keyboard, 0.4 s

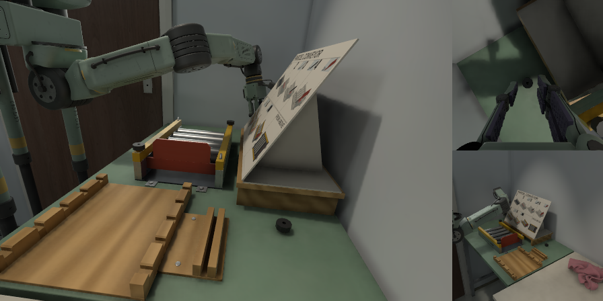R 146 197 849, 23 96 -16, -57 0 -82, 37. Base. Camera 268, 3 36 93, 100 -7 0

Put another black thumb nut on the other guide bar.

> d1 f8
